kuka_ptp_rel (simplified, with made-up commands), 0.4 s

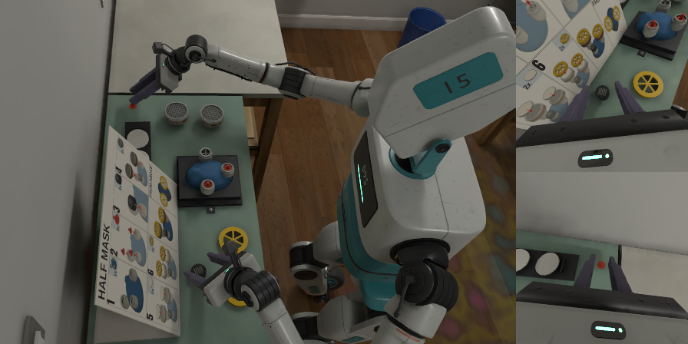R joints 52 37 -23 61 -130 62 -10, 733 -417 903, 70 10 -71, 13 -99 -1, 32. L joints 34 47 -35 124 -123 72 8, 487 122 905, 47 -47 -74, -71 -71 0, 62. Torso joints 336. Camera 480 571 1975, -10 -57 -82, -99 -1 13

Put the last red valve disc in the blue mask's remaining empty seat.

R: PTP_REL {A1 0.03, A2 -0.18, A3 -0.06, A4 -0.75, A5 -0.06, A6 -0.73, A7 -0.42}
L: PTP_REL {A1 -0.07, A2 -0.03, A3 -0.04, A4 -0.01, A5 -0.09, A6 -0.04, A7 0.01}
